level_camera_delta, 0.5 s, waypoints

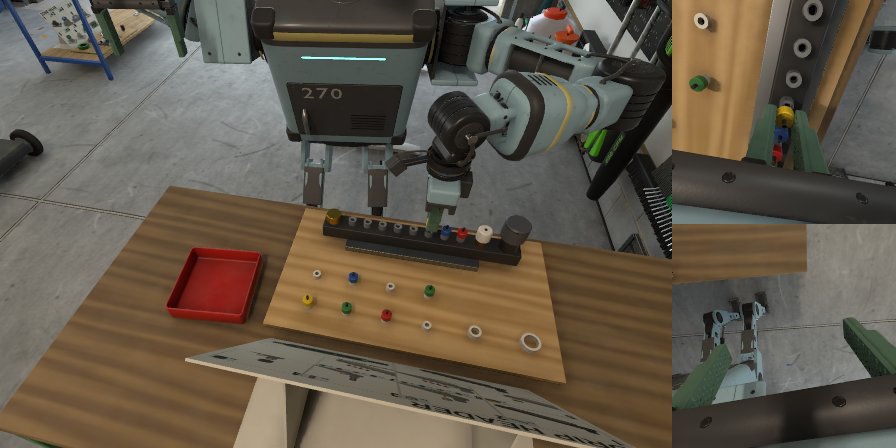R -344 305 715, 0 100 0, -100 0 7, 110. L 175 529 488, 0 100 -1, 21 1 98, 17. Base. Camera 629, -1 74 67, 100 1 0

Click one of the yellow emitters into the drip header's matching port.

R500500500 L501502502501500500483 B500500500
